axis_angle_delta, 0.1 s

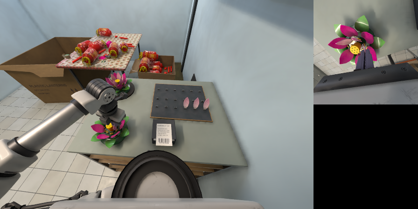R 500 202 120, 5 13 -99, -32 -94 -14, 2. Base. Head 0 50. Camera 247 0 568, 64 0 -77, 0 -100 0

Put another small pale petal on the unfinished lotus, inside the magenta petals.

position: 0.0 0.0 -0.3; gripper: 0.0
base: 0.0 0.0 0.0
